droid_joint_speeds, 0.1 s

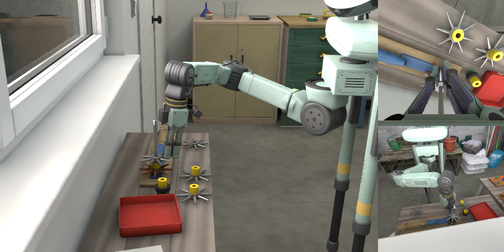R joints 40 100 -74 107 -80 96 -138, 699 132 82, 11 6 -99, -45 89 0, 6. Torso joints 514. Base. Camera 521 1411 644, 9 -93 -35, -100 -9 0

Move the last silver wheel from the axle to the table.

[-0.02, 0.08, 0.09, -0.08, 0.09, 0.07, -0.02, 1.00, 0.000, 0.000, 0.000, 0.00]
